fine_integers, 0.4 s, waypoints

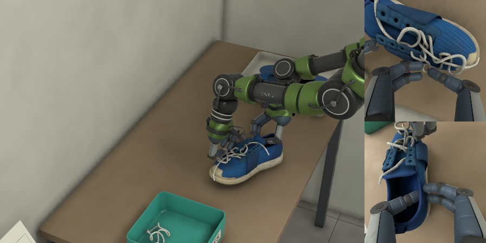R 486 17 55, 37 55 -75, 82 -57 -1, 1, tips 0 -11 128, 12 5 129, -12 8 131. L 555 119 73, -1 -32 -95, 19 93 -31, 7, tips 0 13 130, 12 -12 131, -12 -12 131. Base. Camera 23 1438 1213, 37 -72 -59, -89 -45 -1
48611,1682,5502,-23582,-12332,-8812,62,0,-1131,12783,1152,493,12940,-1151,788,13105,55525,11912,7265,2950,30619,-5018,718,0,1259,12961,1152,-1168,13093,-1152,-1170,13093,0,0,0

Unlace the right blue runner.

48270,1431,4788,-23454,-12493,-9041,0,0,414,11756,1152,-470,12364,-1152,-627,12217,55555,11887,7235,2952,30625,-5010,0,0,464,12964,1151,-305,13104,-1152,-379,13095,5,-7,0
